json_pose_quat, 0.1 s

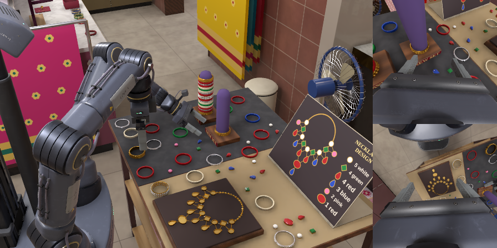R 308 10 402, 0 0 -100, 0 100 0, 110. L 542 467 83, 76 -28 -59, -35 -94 -1, 87. Base. Camera 340 -945 1093, 8 82 -57, 99 -12 -2
{"right": {"position": [0.308, 0.010, 0.402], "rotation": [0.002, 0.000, -1.000, 0.001], "gripper": 0.110}, "left": {"position": [0.542, 0.467, 0.083], "rotation": [0.076, 0.876, -0.159, 0.448], "gripper": 0.087}, "base": [0.000, 0.000, 0.000]}

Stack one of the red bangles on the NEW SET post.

{"right": {"rotation": [0.001, 0.000, -1.000, 0.001]}, "left": {"position": [0.498, 0.428, 0.086], "rotation": [0.097, 0.868, -0.199, 0.444]}}
